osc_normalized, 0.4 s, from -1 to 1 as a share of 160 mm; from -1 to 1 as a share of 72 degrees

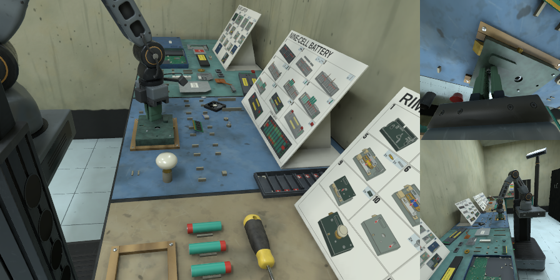R 195 -333 841, -1 -1 -100, -83 -55 1, 8. Base. Camera -597 -371 1225, 85 -15 -51, -15 -99 4

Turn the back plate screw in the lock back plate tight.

[0.057, 0.004, -0.001, -0.002, -0.003, -0.664, 1.00, 0.000, 0.000, 0.000]
